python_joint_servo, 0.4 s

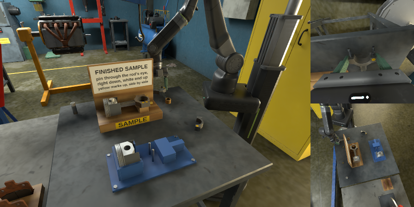R joints -18 37 97 23 52 -117, 450 137 32, -15 28 -95, -87 -49 0, 80. Torso joints 418. Base. Camera 350 1003 465, 12 -85 -52, -99 -14 1
arm.servo_j([-0.315, 0.651, 1.694, 0.409, 0.902, -2.037])
arm.gripper.move(0.080)
torso.move(0.418)
base.move(0.000, 0.000, 0.000)

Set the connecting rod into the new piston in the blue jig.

arm.servo_j([-0.475, 0.537, 1.770, 0.459, 0.819, -1.679])
arm.gripper.move(0.067)
